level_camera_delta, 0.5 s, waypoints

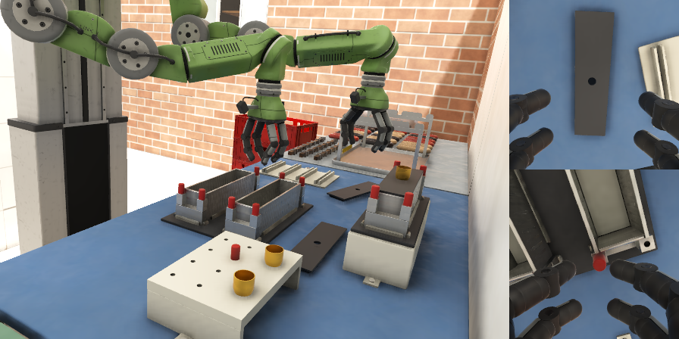R 39 220 913, 1 100 0, -69 1 72, 27, tips 18 -22 146, 18 21 146, -18 19 145, -18 -19 145. L 307 184 1005, 0 100 0, -69 0 72, 71, tips 19 44 146, 18 -44 147, -18 -43 147, -18 44 146. Base. Camera 325, 2 27 96, 100 -8 0

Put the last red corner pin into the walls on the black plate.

R483476311500479501501t500500500i500502500m500503501r500497501 L500500499500500500501t500501500m500500500r500500500 B500500500
